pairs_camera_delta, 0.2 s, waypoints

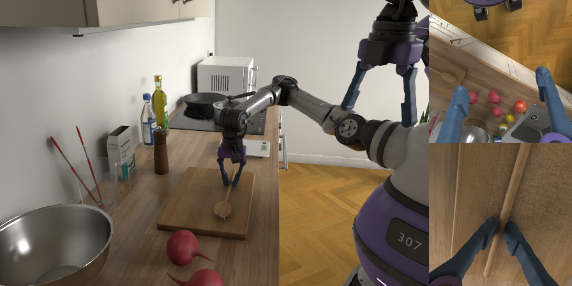R 53 126 1064, -2 95 32, -98 -8 18, 10. L 289 -57 582, -1 92 38, 57 32 -76, 100. Camera 566, 1 -92 -38

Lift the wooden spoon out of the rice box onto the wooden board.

R: position x=+1 y=+4 z=+2 rotation rx=-0.4 ry=+0.3 rz=+0.0 grip=-10 | L: position x=+0 y=+0 z=+0
